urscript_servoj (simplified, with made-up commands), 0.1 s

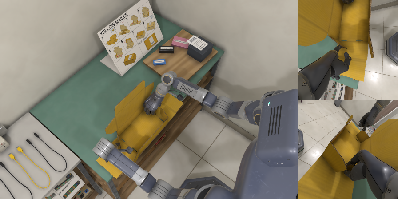R joints 19 43 -32 53 58 -81 -86, 567 -126 798, 10 1 -99, 4 100 1, 0, tips 13 37 124, 20 50 125, 5 52 124, -13 52 121, -26 53 109. L joints 3 38 2 68 9 -98 -54, 531 222 826, -25 32 -91, -58 71 41, 0, tips 39 -84 86, 27 -146 93, 5 -36 67, -9 -31 65, -16 -30 89. Torso joints 590. Base. Camera 148 424 2039, 33 -41 -85, -78 -63 0
right: servoj([0.3243, 0.7508, -0.5531, 0.9208, 1.0107, -1.4176, -1.5035])
right: rq_move(255)
right: set_thumb([0.013, 0.037, 0.124])
right: set_index([0.020, 0.050, 0.125])
right: set_middle([0.005, 0.052, 0.124])
right: set_ring([-0.013, 0.052, 0.121])
right: set_little([-0.026, 0.053, 0.109])
left: servoj([0.0547, 0.6582, 0.0375, 1.1911, 0.1577, -1.7158, -0.9421])
left: rq_move(255)
left: set_thumb([0.039, -0.084, 0.086])
left: set_index([0.027, -0.146, 0.093])
left: set_middle([0.005, -0.036, 0.067])
left: set_ring([-0.009, -0.031, 0.065])
left: set_little([-0.016, -0.030, 0.089])
set_torso([0.590])
set_base([0.000, 0.000, 0.0000])

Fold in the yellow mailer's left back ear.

right: servoj([0.3153, 0.7529, -0.5534, 0.8812, 1.0108, -1.4030, -1.5191])
right: set_thumb([0.016, 0.052, 0.119])
right: set_index([0.020, 0.042, 0.123])
right: set_middle([0.004, 0.050, 0.123])
right: set_ring([-0.012, 0.050, 0.121])
right: set_little([-0.027, 0.052, 0.108])
left: servoj([-0.0236, 0.5950, 0.0394, 1.2867, 0.1318, -1.7319, -0.7634])
left: set_index([0.030, -0.144, 0.096])
left: set_middle([0.005, -0.040, 0.064])
left: set_ring([-0.010, -0.034, 0.062])
left: set_little([-0.013, -0.029, 0.084])
